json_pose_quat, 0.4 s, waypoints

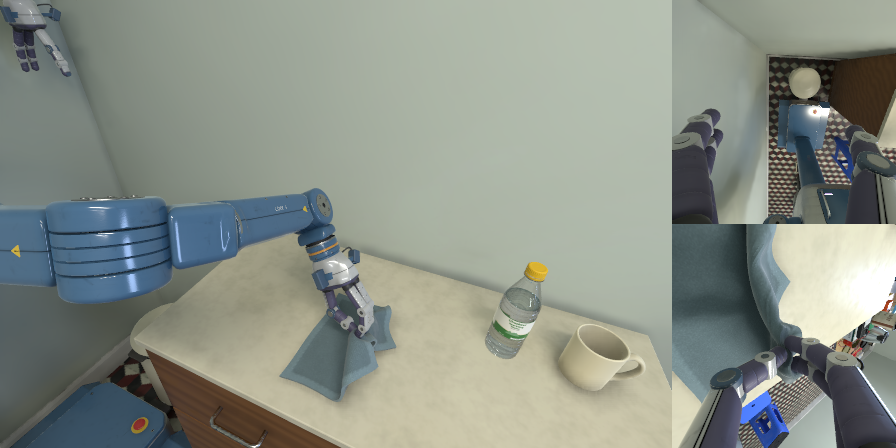R 385 -721 881, -24 -54 -80, -7 -82 57, 0, tips 0 -5 145, 12 9 148, -12 13 144. L 548 225 1229, 0 0 -100, 0 -100 0, 126, tips 0 75 145, 12 -74 147, -12 -74 147. Camera -4 -840 1378, 77 33 -55, 41 -91 2
{"right": {"position": [0.385, -0.721, 0.881], "rotation": [0.294, 0.947, -0.069, -0.106], "gripper": 0.000, "thumb": [0.000, -0.005, 0.145], "index": [0.012, 0.009, 0.148], "middle": [-0.012, 0.013, 0.144]}, "left": {"position": [0.548, 0.225, 1.229], "rotation": [0.000, 1.000, 0.000, -0.001], "gripper": 0.126, "thumb": [0.000, 0.075, 0.145], "index": [0.012, -0.074, 0.147], "middle": [-0.012, -0.074, 0.147]}}

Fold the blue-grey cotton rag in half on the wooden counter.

{"right": {"position": [0.384, -0.716, 0.879], "rotation": [0.311, 0.942, -0.064, -0.113], "thumb": [0.000, 0.018, 0.130], "index": [0.012, -0.016, 0.135], "middle": [-0.012, 0.001, 0.139]}}
